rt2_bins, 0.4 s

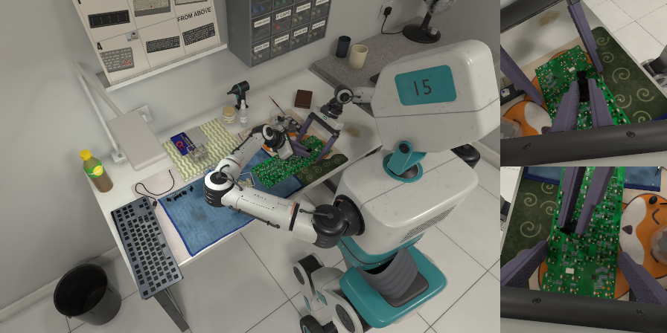R 472 -26 16, -7 51 -86, 99 13 0, 119. L 445 16 42, -8 -73 -68, -97 21 -12, 16. Base. Camera -220 591 1021, 56 -28 -78, -46 -89 -1

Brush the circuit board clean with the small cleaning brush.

0 128 128 128 128 128 128 30 141 124 123 126 104 107 239 128 128 128
